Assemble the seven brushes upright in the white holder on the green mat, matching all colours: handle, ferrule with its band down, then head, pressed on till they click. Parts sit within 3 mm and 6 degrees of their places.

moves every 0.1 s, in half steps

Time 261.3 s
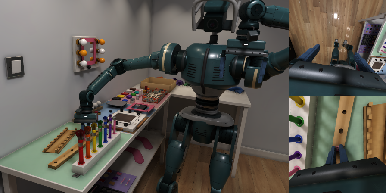C516 R431628504502596471400500494012e464543578 L584527430501600500412501547110e657485433

R500458500
R500428500
R501408502
R515400508500496500500
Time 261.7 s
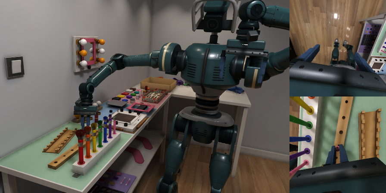C516 R431617504502596471400500494012e464534581 L584527430501600500412501547110e657485433

R534404514500488500500
R560420523500476500500
R581440532500466498500
R590456536500462498500
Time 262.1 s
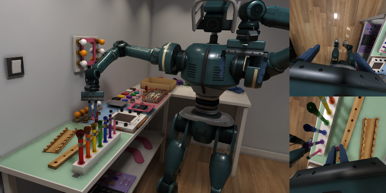C516 R440599508504596471402499482012e467514587 L584527430501600500412501547110e657485433

R589462534500462500500
R590468530500466500500
R589478525500472498500
R568496518500482498500
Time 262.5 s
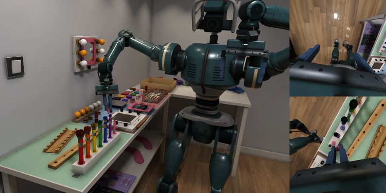C516 R461590515512596474410500456012e473500591 L584527430501600500412501547110e657485433

R541512510500490498500
R518512504498494500500
hold
R500500500500500500500
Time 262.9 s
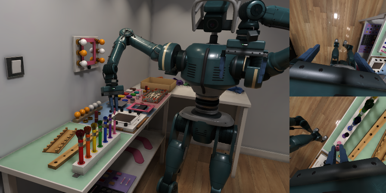C516 R466592516514596474413500451012e474498591 L584527430501600500412501547110e657485433

hold
hold
hold
hold
R500504498
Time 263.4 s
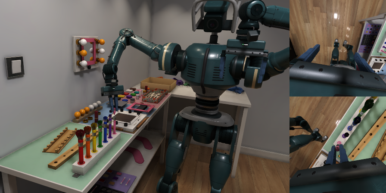C516 R466592516514596475413500452012e474499591 L584527430501600500412501547110e657485433

R502510499
R502514499502500499500
R502518500
R500520500500500500500
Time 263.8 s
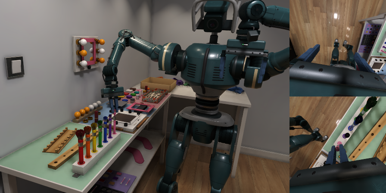C516 R467595516515596476413501451012e472501590 L584527430501600500412501547110e657485433

R500520500
R500514500
hold
hold
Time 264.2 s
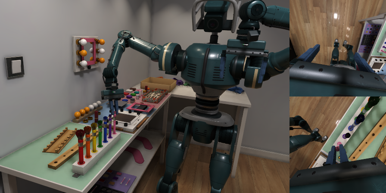C516 R467597516514596475413500451012e472502590 L584527430501600500412501547110e657485433

R500514502
R500522502
R499532504
R499540504
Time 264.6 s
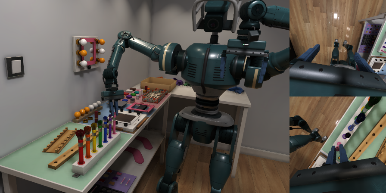C516 R466598515514595474413500451012e471503589 L584527430501600500412501547110e657485433

R500534502
hold
hold
hold
R501518506
